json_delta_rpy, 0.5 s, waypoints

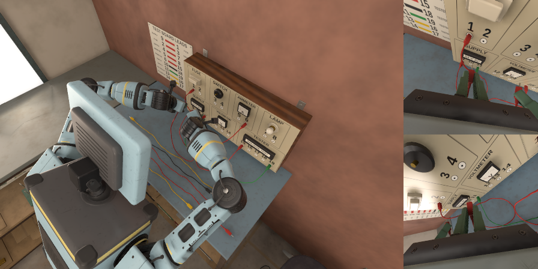R 632 57 271, 69 38 -61, -17 -74 -66, 12. L 633 182 279, 70 11 -71, 16 -99 0, 12. Base. Camera 113 -419 1099, 44 40 -81, 68 -74 0

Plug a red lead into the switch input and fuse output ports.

{"right": {"position": {"x": 58.9, "y": 9.6, "z": 2.4}, "rotation": {"roll": 3.7, "pitch": -4.5, "yaw": 9.1}, "grip": 0.00}, "left": {"position": {"x": 61.3, "y": -0.9, "z": 0.1}, "rotation": {"roll": 0.3, "pitch": -0.1, "yaw": -9.0}, "grip": 0.00}}
